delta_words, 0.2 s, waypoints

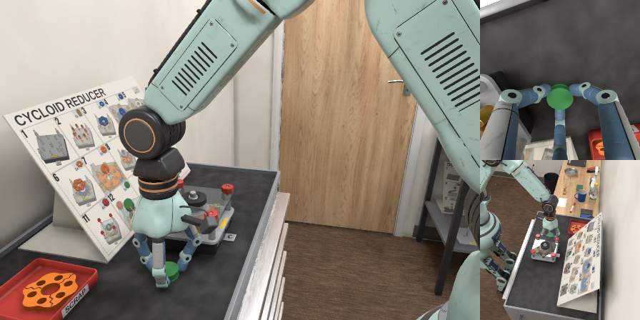R -125 406 511, 0 100 0, -85 0 -52, 34, tips 0 -25 146, 21 12 146, -23 13 146. Base. Camera 1380, 0 37 93, 100 0 0

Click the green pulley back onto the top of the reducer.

R up 11 away 1 close 16t500522489i472484483m528484483 B500500500
